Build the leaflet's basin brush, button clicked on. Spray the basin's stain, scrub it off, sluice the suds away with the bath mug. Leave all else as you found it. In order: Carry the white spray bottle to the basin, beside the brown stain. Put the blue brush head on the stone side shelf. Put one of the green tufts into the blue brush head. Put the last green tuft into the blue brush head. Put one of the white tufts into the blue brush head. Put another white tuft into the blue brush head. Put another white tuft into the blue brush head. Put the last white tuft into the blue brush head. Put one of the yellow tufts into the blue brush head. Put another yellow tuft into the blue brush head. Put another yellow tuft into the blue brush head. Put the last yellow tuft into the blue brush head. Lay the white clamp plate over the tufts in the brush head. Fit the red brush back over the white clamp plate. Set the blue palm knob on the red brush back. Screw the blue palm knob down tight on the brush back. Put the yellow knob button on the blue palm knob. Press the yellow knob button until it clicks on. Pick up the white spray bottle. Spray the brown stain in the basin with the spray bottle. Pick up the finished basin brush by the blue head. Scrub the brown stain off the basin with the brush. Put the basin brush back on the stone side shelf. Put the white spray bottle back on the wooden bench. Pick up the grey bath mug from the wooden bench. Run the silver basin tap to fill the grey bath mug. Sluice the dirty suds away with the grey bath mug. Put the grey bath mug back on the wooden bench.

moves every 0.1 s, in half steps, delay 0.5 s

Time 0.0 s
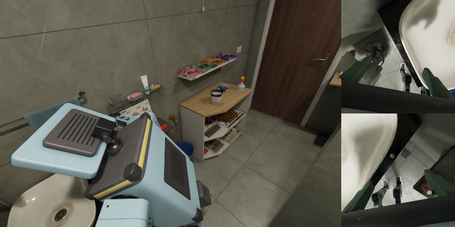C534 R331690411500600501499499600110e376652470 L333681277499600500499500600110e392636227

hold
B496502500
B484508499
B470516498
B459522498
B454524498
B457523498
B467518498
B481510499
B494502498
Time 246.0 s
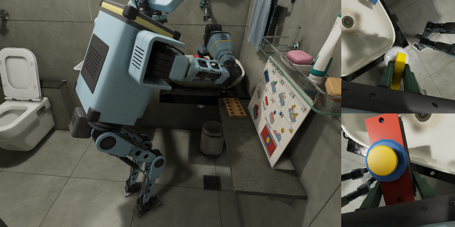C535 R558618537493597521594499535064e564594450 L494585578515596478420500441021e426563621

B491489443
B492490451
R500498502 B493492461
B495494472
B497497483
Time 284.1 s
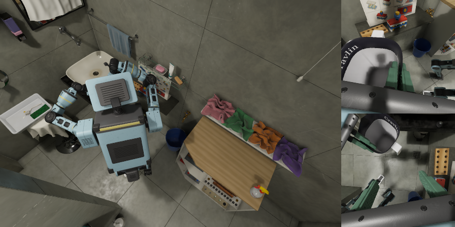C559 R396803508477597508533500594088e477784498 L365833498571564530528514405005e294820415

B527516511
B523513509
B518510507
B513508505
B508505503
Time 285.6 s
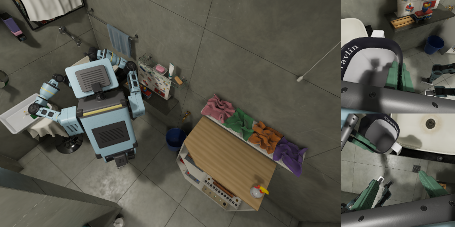C559 R353802533476597507526500597088e434784529 L322833521568564536535514408005e257820433

B547534491
B544531492
B538527493
B531523494
B523517496
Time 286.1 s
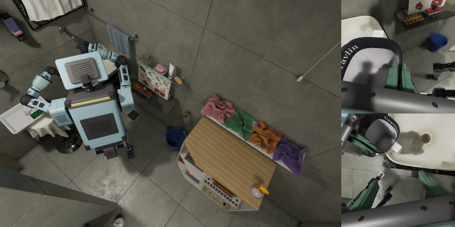C559 R331802552477597507529500596088e412784545 L300833541569564534533514406005e233820455

B515511498
B507504499
hold
hold
hold
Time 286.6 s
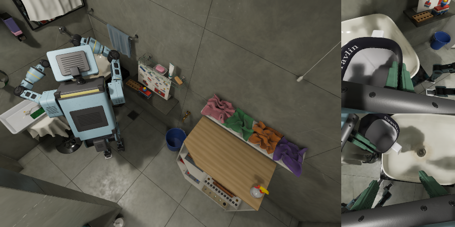C559 R315803568477597508531500595088e395784558 L283833557570564532530514406005e214820472

hold
hold
hold
hold
hold
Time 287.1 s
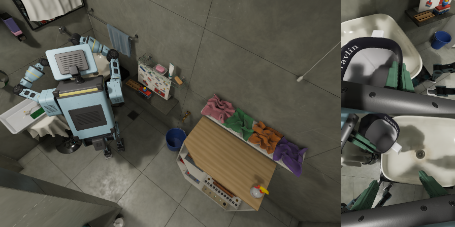C559 R314802568477597508531500595088e394784560 L283833558570564532530514406005e213820474

hold
R497490528506506511460 L516506526500490500500
R494478559510512522460 L531514554500480500500
R494472582515516531460 L543520576501474502500
R492468592518516535460 L547522583501470502500
R492464594519518536471 L548522585501470502500
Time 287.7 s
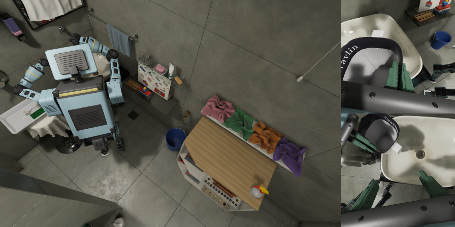C559 R314802569477597508532500595088e394784560 L283833558570564532530514406005e213820474

R492464594519518536500e531510506 L548522585503468500500
R492464594519518536500 L548522585503468500500
R493462593519518536500 L546522586501468502500e551496567
R496468581518516532500 L546524586501468502500e559496566
R498474564513512526500 L544522583503468500500e563500562
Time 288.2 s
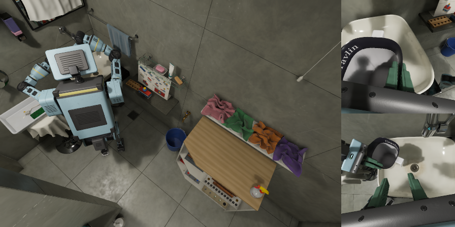C559 R312796587457587523543498590027e401787562 L292838575562564545548514414005e220822488

R498484535507508515500 L541518573503472500500
R497496513 L532516559500478500500
L516508533500488500500
hold
hold
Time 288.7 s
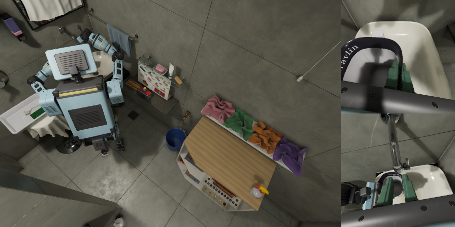C559 R310787610438565544557499582020e406790563 L305844598546564561571515431005e235822505

hold
hold
hold
R489514512
R479530525501500502500
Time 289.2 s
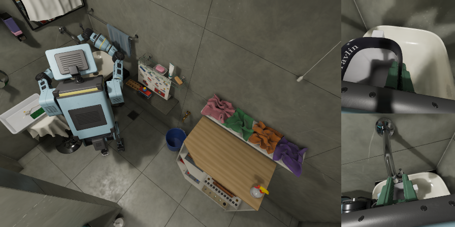C559 R310786614437562547559500580020e406790563 L311846608538564567579515441005e242822511

R471538531
R474534531
R473528524
R478524518
R486512509
hold
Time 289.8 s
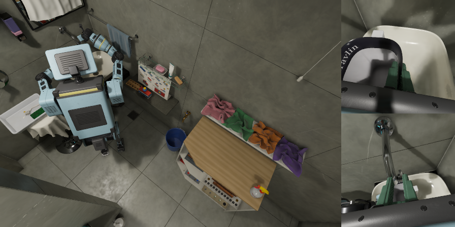C559 R307790617436562547559500580020e402793563 L311846608538564567579515441005e242822511

hold
R500500500500500500480
hold
hold
hold
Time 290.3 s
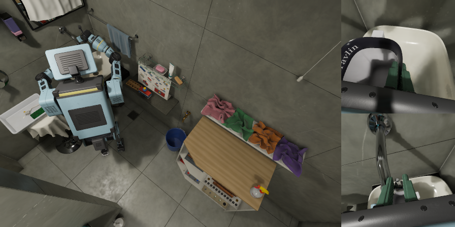C559 R302796622436561547559500580020e397795563 L311846608538564567579515441005e242822511

R502500499501500502500
R509502495510500512500
R518504488517500525500
R525512483521498529500
R528520480520498528500
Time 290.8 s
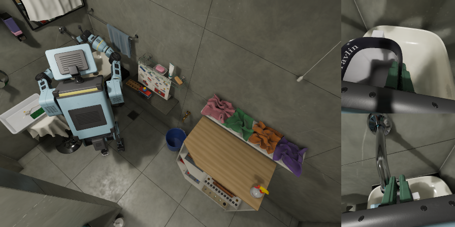C559 R302796622437561547559500580008e397795563 L311846608538564567579515441005e242822511

R526528481517500525500
R521534485516498526500
R515538490517498525500
R511540494515498521500e524568488
R506530498509498514500e517540492
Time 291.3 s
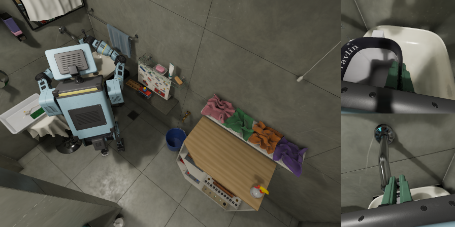C559 R305796620425536556560499580008e412808565 L310847608538564567579515441005e242822511

Re510512497
hold
hold
hold
hold
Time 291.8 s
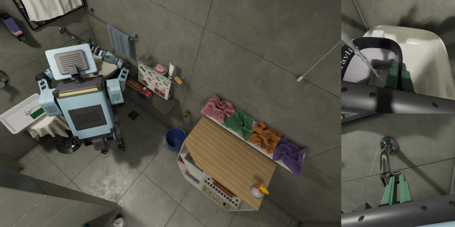C559 R308802617420508560560499580008e419825563 L311847608538564567579515441005e242823511

hold
hold
hold
hold
hold
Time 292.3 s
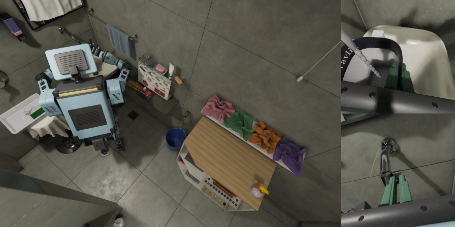C559 R308802617420507560560499580008e420826562 L311846608538564567579515441005e242823511

hold
hold
hold
hold
hold
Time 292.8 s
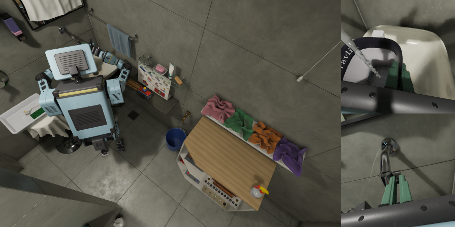C559 R308802617420507560560499580008e420826562 L311846608538564567579515441005e242823511

hold
hold
hold
hold
hold
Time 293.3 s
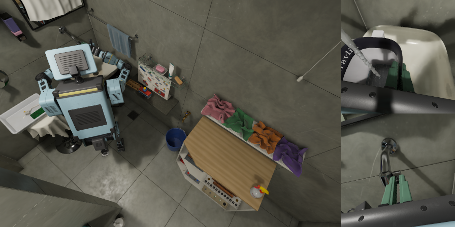C559 R308802617420507560560499580008e420826562 L311846608538564567579515441006e242823511

hold
hold
L500498500501498502500
hold
hold
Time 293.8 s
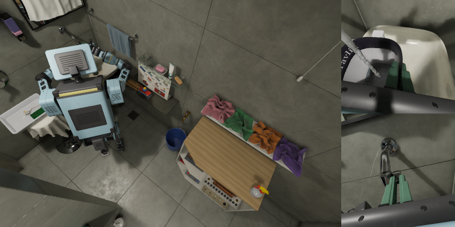C559 R308802617420507560560499580008e420826562 L311847608538564567579515441006e242823511

L501500502
hold
hold
hold
hold
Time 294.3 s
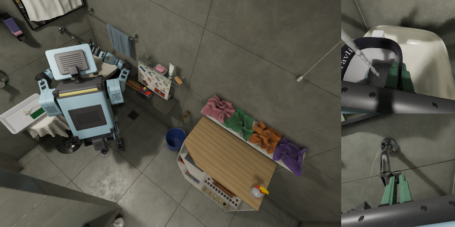C559 R308802617420507560560499580008e420826562 L311846608537564567580515442006e242823511

hold
hold
hold
hold
L500498500
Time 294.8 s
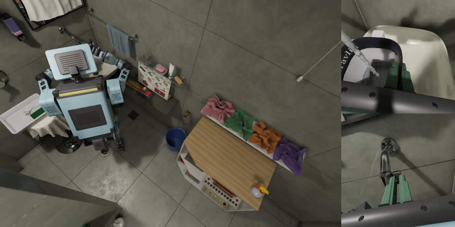C559 R308802617420507560560499580008e420826562 L311847608537564567580515441006e242823511

hold
hold
hold
hold
hold
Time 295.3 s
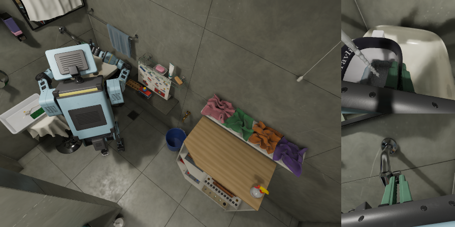C559 R308802617420507560560499580008e420826562 L311847608537564567580515441006e242823511

hold
hold
hold
hold
hold
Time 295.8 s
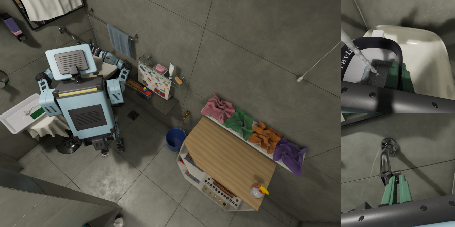C559 R308802617420507560560499580008e420826562 L311847608537564567580515441006e242823511

hold
hold
hold
hold
hold
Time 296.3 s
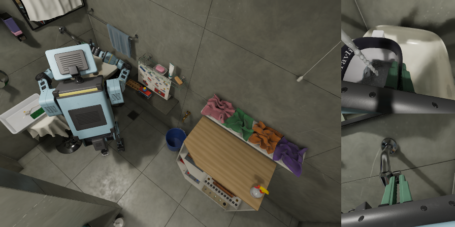C559 R308802617420507560560499580008e420826562 L311847608537564567580515441006e242823511

hold
hold
hold
hold
hold
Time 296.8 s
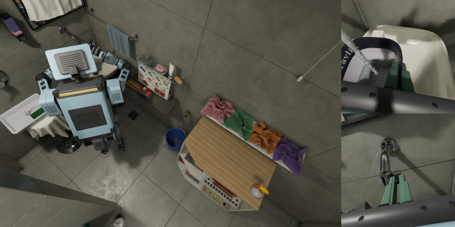C559 R308802617420507560560499580008e420826562 L311847608538564567580515441006e242823511

hold
hold
hold
hold
hold
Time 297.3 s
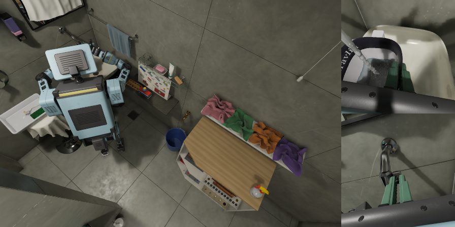C559 R308802617420507560560499580008e420826562 L311847608538564567580515441006e242823511

hold
hold
hold
hold
hold
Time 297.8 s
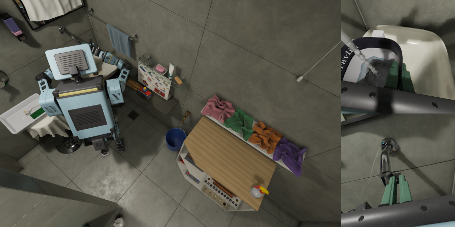C559 R308802617420507560560499580008e420826562 L311847608538564567580515441006e242823511

hold
hold
hold
hold
hold
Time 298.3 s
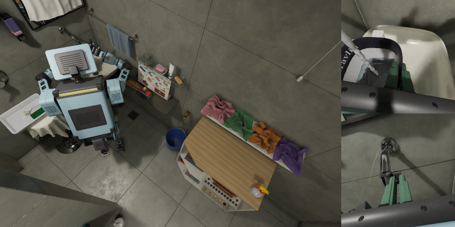C559 R308802617420507560560499580008e420826562 L311847608538564567580515441006e243823511

hold
hold
hold
hold
hold
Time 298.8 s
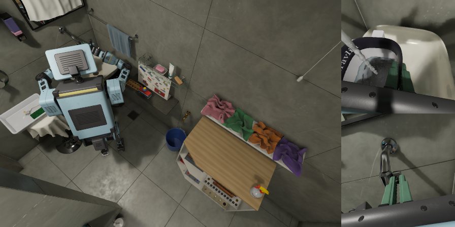C559 R308802617420507560560499580008e420826562 L311847608538564567580515441006e243823511

hold
hold
hold
hold
hold
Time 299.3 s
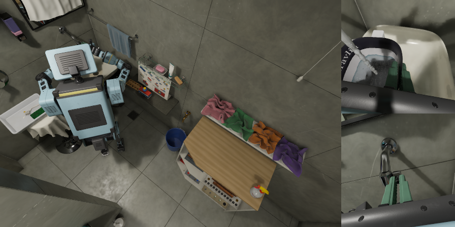C559 R308802617420507560560499580008e420826562 L311847608538564567580515441006e243823511

hold
hold
hold
hold
hold
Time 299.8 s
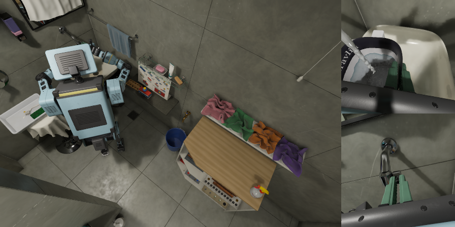C559 R308802617420507560560499580008e420826562 L311847608538564567580514441006e243823511

hold
hold
hold
hold
hold
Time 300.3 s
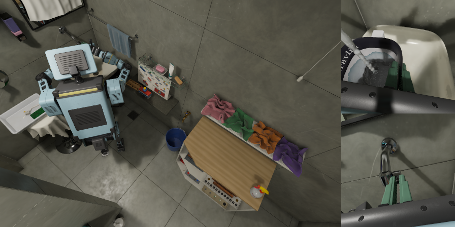C559 R308802617420507560560499580008e420826562 L311847608538564567580514441006e243823511

hold
hold
hold
hold
hold
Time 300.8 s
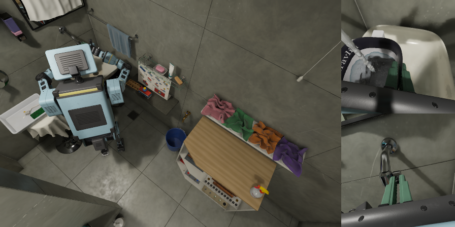C559 R308802617420507560560499580008e420826562 L311847608538564567580514441006e243823511

hold
hold
hold
hold
hold
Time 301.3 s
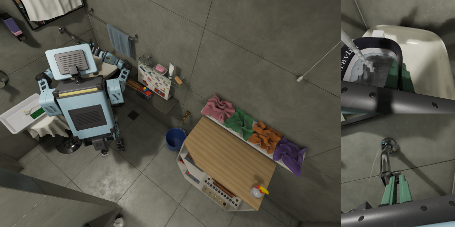C559 R308802617420507560560499580008e420826562 L311847608538564567580514441006e243823511

hold
hold
hold
hold
hold
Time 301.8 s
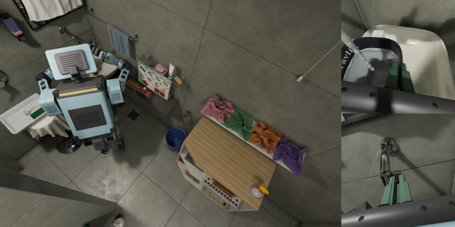C559 R308802617420507560560499580008e420826562 L311847608538564567580514441006e243823511

hold
hold
hold
hold
hold
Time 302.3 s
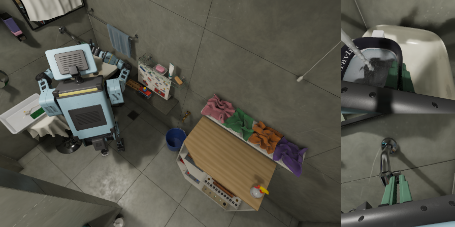C559 R308802617420507560560499580008e420826562 L311847608538564567580514441006e243823511

R500504503487498484500
R498492504477498472500
R493484508475500469500
R489478512480500472500
R484474515480498475500
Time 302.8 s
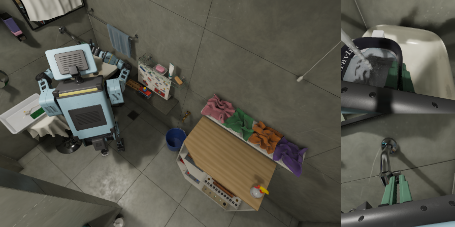C559 R308802617420507560560499580008e420826562 L311847608538564567580514441006e243823511

R478476518480498475500
R475482520481500474500
R472488523481500477500
R469494522487498484500
R471498521495498494500
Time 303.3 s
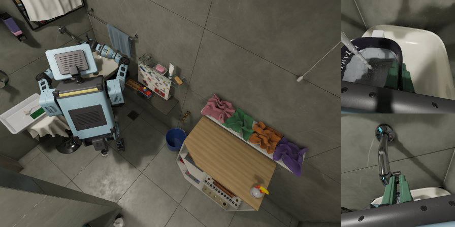C559 R307799618427541554559500580008e413805565 L311847608538564567580514441006e243823511

R479500515
hold
hold
hold
hold
